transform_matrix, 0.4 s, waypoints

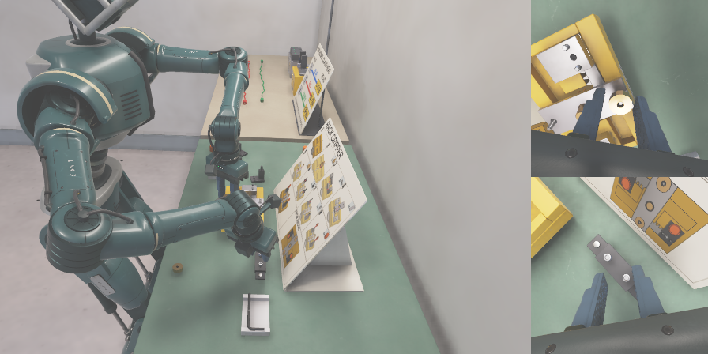R 454 -253 51, 21 37 -90, 86 -51 -1, 30. L 363 -68 86, 1 2 -100, -81 59 0, 33. Base. Camera 435 -957 705, 3 85 -53, 100 -1 5
right matrix: 0.469 0.858 0.209 0.454 0.773 -0.513 0.374 -0.253 0.428 -0.014 -0.904 0.051; gripper: 0.030
left matrix: -0.591 -0.807 0.013 0.363 -0.806 0.591 0.017 -0.068 -0.022 -0.001 -1.000 0.086; gripper: 0.033
base: 0.000 0.000 0.000

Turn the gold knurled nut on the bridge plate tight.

right matrix: 0.469 0.858 0.209 0.454 0.773 -0.513 0.374 -0.254 0.428 -0.014 -0.904 0.051
left matrix: 0.187 -0.982 0.013 0.363 -0.982 -0.186 0.012 -0.067 -0.009 -0.015 -1.000 0.086
